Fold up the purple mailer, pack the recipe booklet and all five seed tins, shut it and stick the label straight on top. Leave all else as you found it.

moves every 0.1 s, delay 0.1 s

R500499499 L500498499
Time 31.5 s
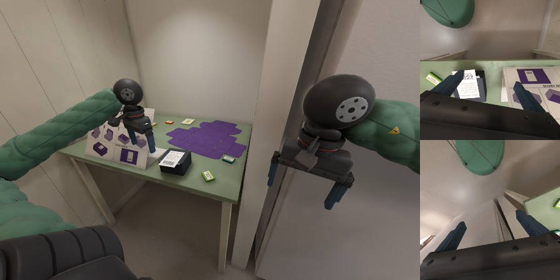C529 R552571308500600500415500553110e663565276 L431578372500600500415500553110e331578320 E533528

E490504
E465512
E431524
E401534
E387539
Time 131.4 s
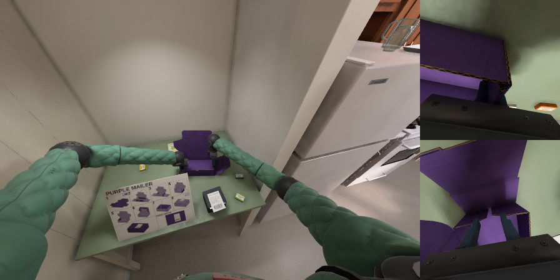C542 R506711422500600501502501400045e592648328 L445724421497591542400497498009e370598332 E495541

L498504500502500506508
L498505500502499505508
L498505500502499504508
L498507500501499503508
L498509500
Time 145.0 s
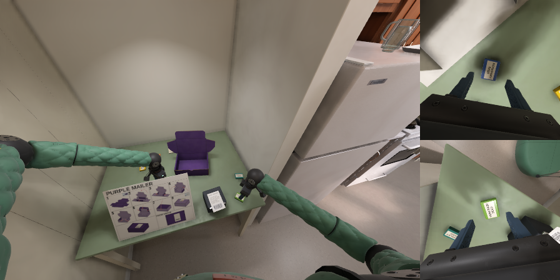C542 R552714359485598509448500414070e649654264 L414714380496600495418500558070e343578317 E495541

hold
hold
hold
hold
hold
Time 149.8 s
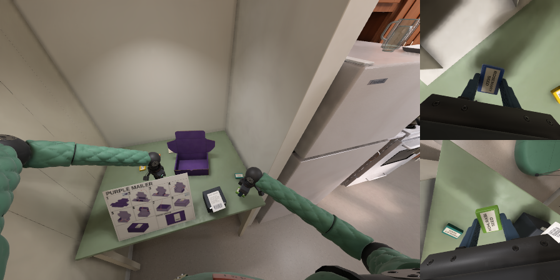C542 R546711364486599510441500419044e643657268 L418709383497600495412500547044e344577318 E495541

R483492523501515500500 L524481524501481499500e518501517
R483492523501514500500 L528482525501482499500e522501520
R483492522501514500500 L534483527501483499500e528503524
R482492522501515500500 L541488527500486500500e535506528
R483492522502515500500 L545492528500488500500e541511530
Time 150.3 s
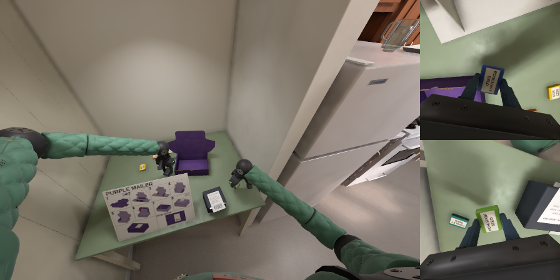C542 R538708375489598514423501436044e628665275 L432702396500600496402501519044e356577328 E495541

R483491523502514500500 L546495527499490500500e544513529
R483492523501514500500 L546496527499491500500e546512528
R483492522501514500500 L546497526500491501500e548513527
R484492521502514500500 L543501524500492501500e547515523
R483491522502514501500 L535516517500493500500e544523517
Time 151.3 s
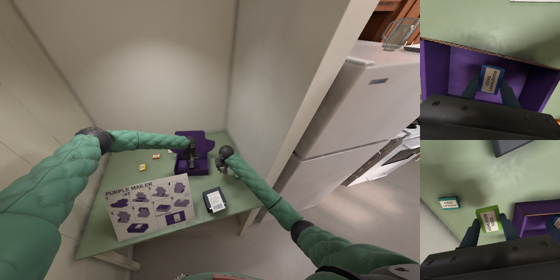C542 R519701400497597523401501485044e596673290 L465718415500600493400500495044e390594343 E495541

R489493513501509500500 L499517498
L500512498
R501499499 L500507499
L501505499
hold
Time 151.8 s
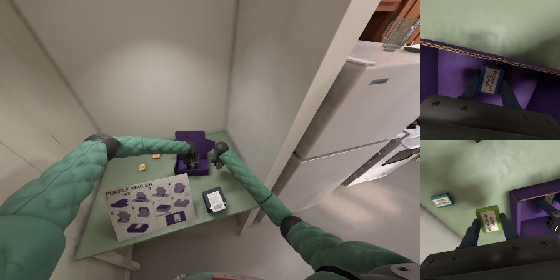C542 R516700405499597524400500495044e592673293 L465727415500600494400500495044e392599342 E495541

hold
L499498499
hold
L500499499500500500526
hold
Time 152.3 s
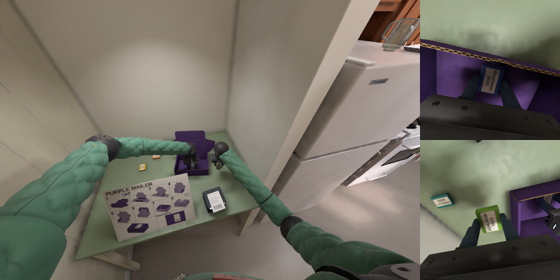C542 R516700405499597524400500495044e592673293 L465727414501600494400500495044e393599342 E495541

L500498499
hold
hold
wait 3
L500495499
L500476499
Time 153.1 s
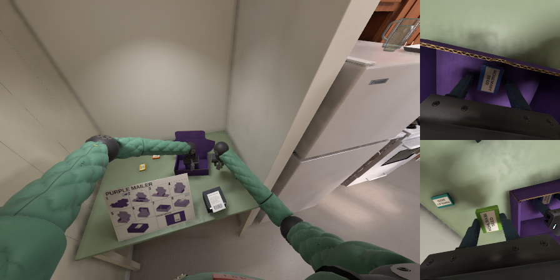C542 R516700405499597524400500495044e592673293 L465727414501600494400500495070e392599342 E495541

L500456499e492478505
L499447501e490471505
R496498500 L495447502499499500500e490474503
R479498506 L481458502500498500500e483481497
R460499513 L465473501501498500500e477488492
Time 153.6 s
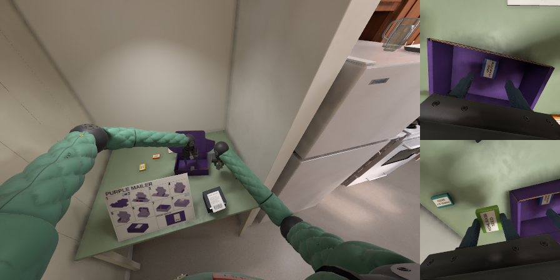C542 R514700405499597524400500495044e588673295 L463705416501600494400500494070e382583343 E495541

R449498517 L452487499501498500500e473494488
R449498517 L448496498502498500500e474500486
R449500516 L446500498502497501500e474502484
R455505514 L449499498502497501500e477502485
R468522507498500501500 L449499497502497500500e476502483
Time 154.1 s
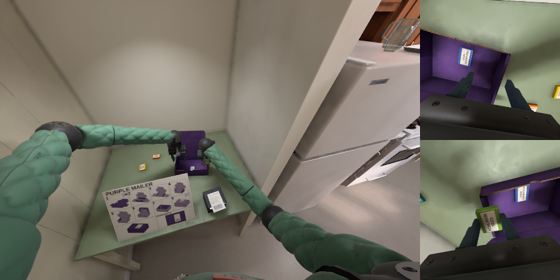C542 R489701414500597524400501495044e568669306 L438700415500600497401500490070e365579333 E495541

R483536502497500501500 L450499498502497500500e479503484
R494542498497500501500 L450502499502497501500e483505486
R500539497498500500500 L450506500502496501500e485508486
R501531498498500500500 L450508502501495501500e489510488
R501524498 L449510503501495500500e491512489
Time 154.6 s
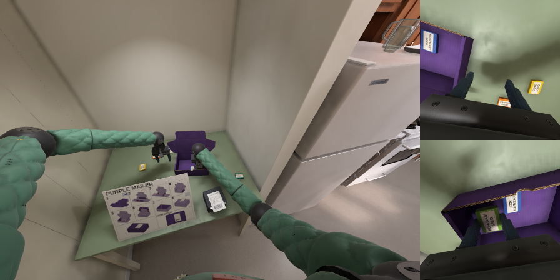C542 R481720415500598519400500495044e561670306 L410703415500600501401500483070e352579323 E495541

R501517499 L450511503501495500500e495513493
R502513499 L449511503501495501500e497513494
R502505499 L450510503502495501500e498514495
L451510502502495501500
R501498499 L449510502501494501500
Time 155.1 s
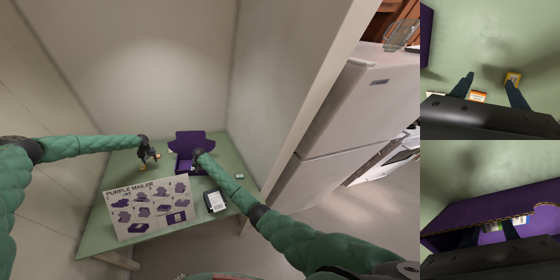C542 R482728415499598518400500495044e561670305 L383710417500600502403500474070e346582316 E495541

L454509503501495500500
L472505501501497500500
L491500500
hold
hold
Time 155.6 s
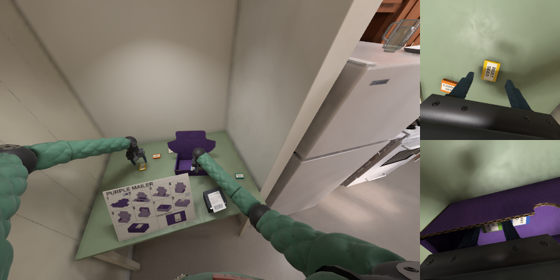C542 R482728415499598518400500495044e561670305 L368714419500600503405501469070e345586313 E495541

hold
hold
hold
hold
hold
R502498500 L502497499e510505509
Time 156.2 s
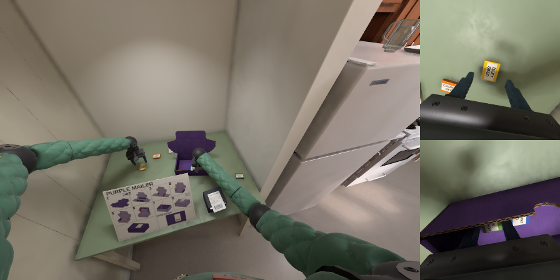C542 R482727415499598518400500495044e561670305 L367713419499600503405500469070e345586313 E495541

hold
hold
hold
R501498499500500500514 L500513501
R501495499500500500510 L499527503500501500500
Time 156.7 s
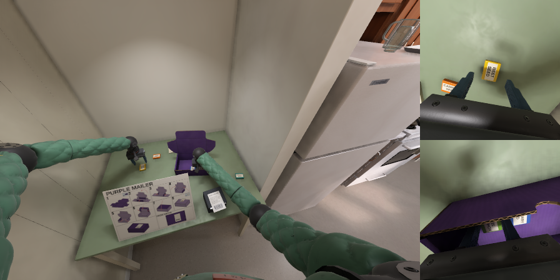C542 R482727415499598518400500495044e561670305 L367714419499600503405500469070e346586315 E495541

R501476500 L500530502
R501456501 L501521501
R501445503 L501514499
R500449504 L501509498e517514510
R500467503 L501504498e515511509
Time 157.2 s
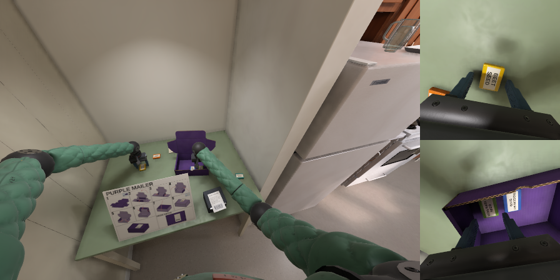C542 R482709416499598518400500495054e562668308 L367727420500600503405501469070e352595317 E495541

R501487501
hold
hold
R521491497500500500531 L501497499500500501460
R543485496 L501497499500500501460
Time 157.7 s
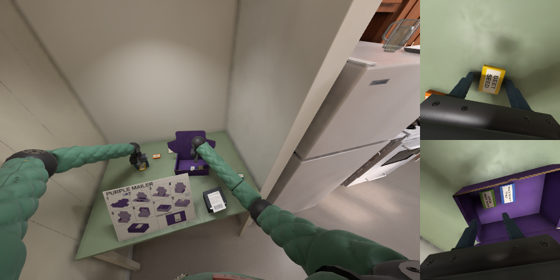C542 R482704417499598518400500495054e564667309 L367728420499600503405500469070e352595317 E495541

R555487497 L502497499500500500460
R555493498499501501500 L501496499500500500460
R553498498 L500488499500500500490
R553501497 L500478499500500500490
R552505493e534499491 L500463499500500500490
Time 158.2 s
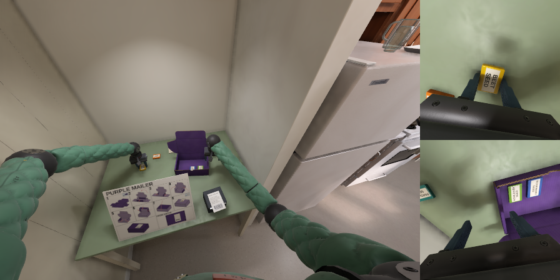C542 R510700416499598517400500496085e583669303 L367725420499600503405500469044e350592316 E495541

R550509486 L501456498
R549512481 L501468499
R548515477500501500500 L501486499500500500500
R546517476
R544516477
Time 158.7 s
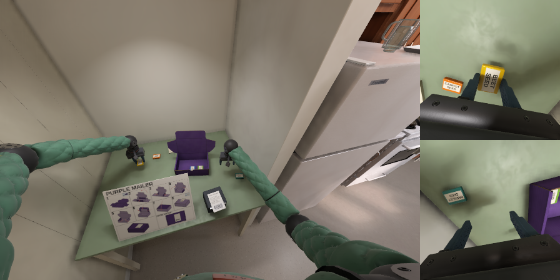C542 R536706408499598517400500497085e603671289 L366712420499600503405500469044e345585315 E495541

R545516477500501500500
R543515477
R527509485
R509502494
hold
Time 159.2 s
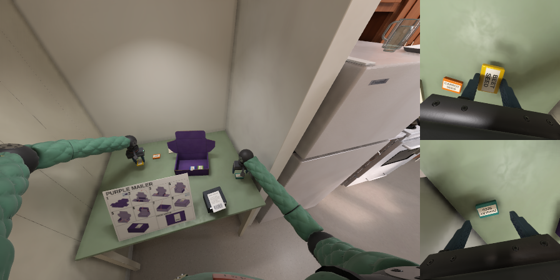C542 R554713399499598518400499498085e614671278 L366712420499600503405500469044e344586315 E495541

hold
hold
hold
hold
hold
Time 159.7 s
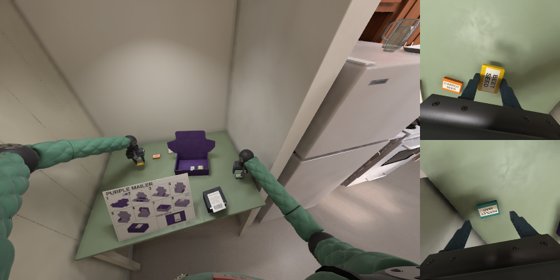C542 R554714398499598517400500498085e615671277 L366712420499600503405500469044e345586314 E495541

hold
R503513501500499500500 L523493497500502500500e511500512
R504526503500498500500 L545489494499504500500e513495514
R504528503500498500500 L554486494499505501500e515496516
R503522503 L553486494499505500500e515498515
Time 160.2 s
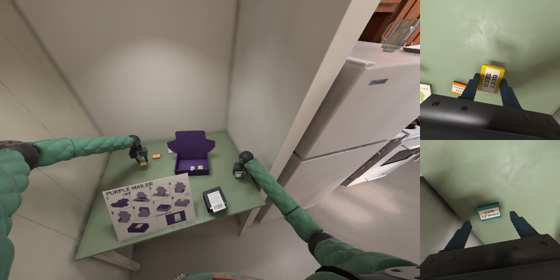C542 R555721400499599517400500496085e614672277 L378710419499600503404500473044e347582318 E495541

R501517502 L554485494499505499500e517499517
R500511501 L552487493498505500500e519500517
R500506500 L553487493499505500500e521500519
L553487494499505500500e522500519
L554488495500505500500e524501520
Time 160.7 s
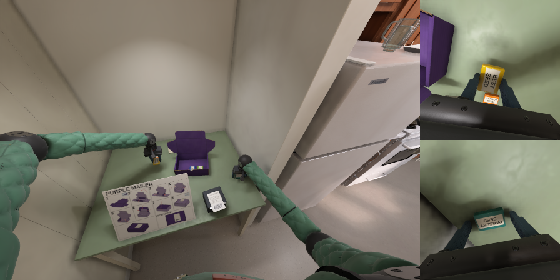C542 R555728401499599517400500495085e612673277 L406703416499600501402500482044e353578324 E495541

L555491495501505500500e525504519
L555493497503504500500e527504520
L553495498504504500500e528505520
L555497499505505500500e530506520
L551501499504504500500e532511519
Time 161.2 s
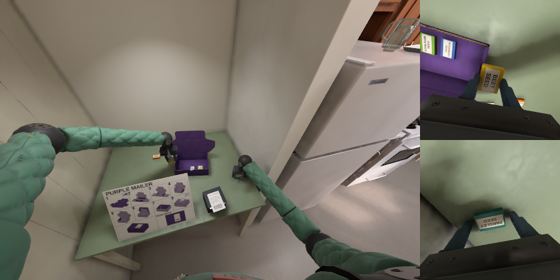C542 R555728401499599517400500495085e612673277 L435700415499600505400500491044e364578333 E495541

L539517498502503500500e532519516
L527533496499502500500e532527513
L513541495498501499500e527533508
L504538496498500500500
L498532497498500500500
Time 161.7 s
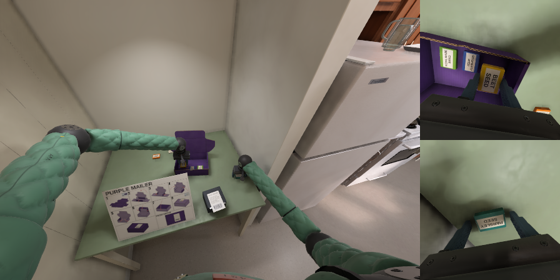C542 R555728401499599517400500495085e612672277 L450714414500600505400500495044e375589338 E495541

L499523498
L499516498
L500511498500500500500
L500507499
L500505500
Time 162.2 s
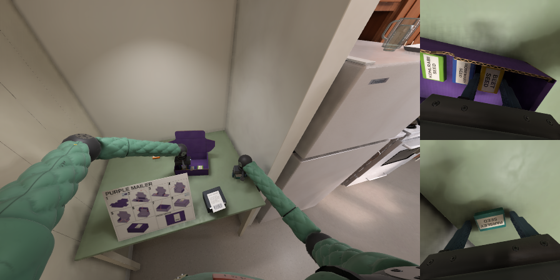C542 R555728401499599517400500495085e612673277 L450726414500600504400500495044e379595338 E495541

hold
hold
hold
L499499498
Le509503503
R499498499 L498499498
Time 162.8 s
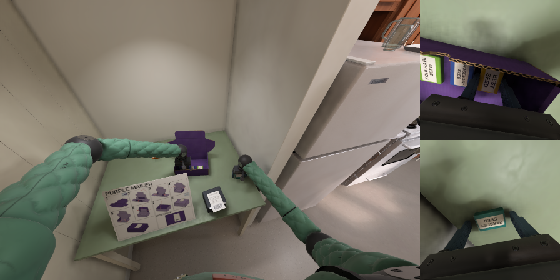C542 R555728401499599517400500495085e612672277 L450727414500600504400500495044e380596338 E495541

L498499499
R499499499
hold
hold
R500498499500500500460 L500498499500500500514
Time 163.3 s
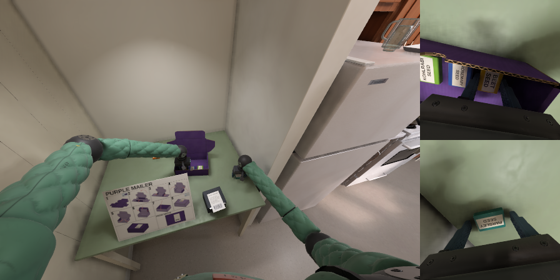C542 R554729401499599517400500495085e612673277 L449728414500600504400500495044e380596338 E495541

R500498498500500500460 L500498499500500500510
R500499499500500500460
R500499499500500500490
R500499499500500500490
R499499499500500500490 L500482499
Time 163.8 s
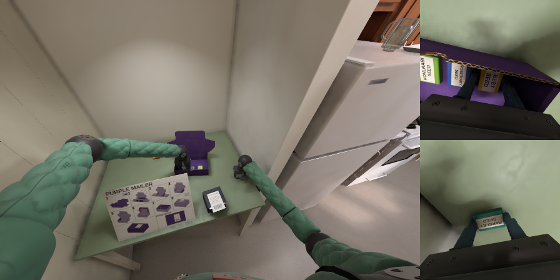C542 R554728401499599517400500495059e612673277 L450728414500600504400500495054e380596338 E495541

L500459499
R499491499 L499444502e489473503
R500481498 L499443503e491470504
R500467499 L499460503
R500456499 L499483500
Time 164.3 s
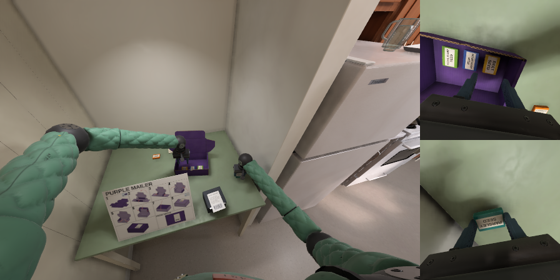C542 R554721400499599517400500495059e613672278 L449703416500600504400500495054e372581338 E495541

R500464500
R500483500
hold
hold
hold
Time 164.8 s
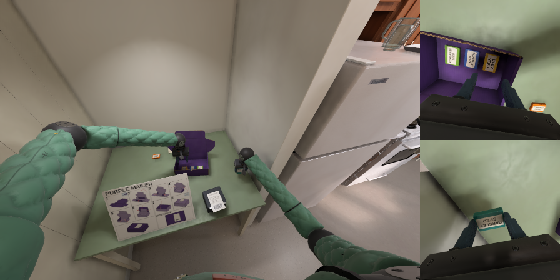C542 R554712400499599517400500495059e614670279 L449703415500600504400500495054e372581338 E495541

hold
R500498499 L500498499
hold
L501498500
L500498499
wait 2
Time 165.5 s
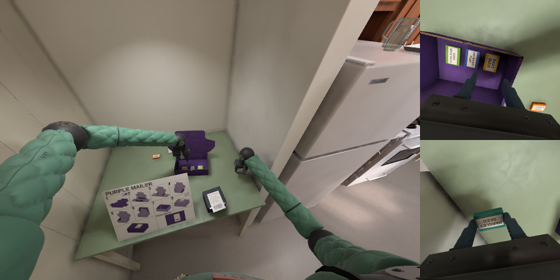C542 R554712401499599517400500495059e614670279 L450703415500600504400500495054e372581338 E495541

R480492507 L478494498501499500531
R460485516501500500500 L457490498502498500500e477494487
R450482520502500499500 L445492499503497500500
R448482520 L445495501503497500500
R451482520502500500500 L445498502503497500500e479502484
